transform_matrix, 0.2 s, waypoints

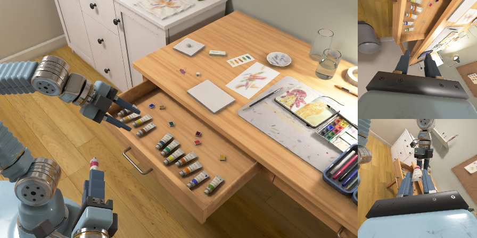R 371 113 975, -47 88 -7, 41 29 87, 27. L 343 339 932, 70 26 -67, 21 82 53, 40. Camera 666 -177 1548, -24 65 -72, 94 33 -1
right matrix: -0.784 0.407 -0.468 0.371 -0.377 0.287 0.881 0.113 0.493 0.867 -0.072 0.975; gripper: 0.027
left matrix: -0.686 0.212 0.696 0.343 0.514 0.819 0.257 0.339 -0.516 0.534 -0.670 0.932; gripper: 0.040

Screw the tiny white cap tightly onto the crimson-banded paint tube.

right matrix: -0.785 0.405 -0.468 0.371 -0.377 0.287 0.881 0.113 0.491 0.868 -0.073 0.976; gripper: 0.026
left matrix: -0.771 0.060 0.634 0.349 0.310 0.905 0.292 0.402 -0.556 0.422 -0.716 0.914
